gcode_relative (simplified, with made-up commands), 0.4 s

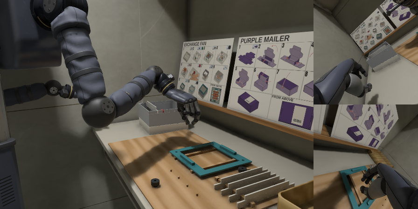R 369 -493 927, 2 -20 -98, 8 -98 20, 11, tips 15 34 124, 24 60 126, 7 60 125, -10 40 66, -22 39 60. L 370 -5 929, 47 -24 -85, -76 39 -53, 12, tips 15 -28 124, 15 -66 125, 6 -44 74, -10 -40 66, -21 -40 59. Base. Camera -427 -875 1189, 81 54 -22, 55 -83 -3

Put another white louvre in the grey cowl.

T1 G91 G1 X-53.5 Y-95.2 Z-14.0 A-1.1 B0.2 C-15.4 S10.5
T2 G91 G1 X0.0 Y0.0 Z0.0 A0.0 B0.0 C0.0 S11.6
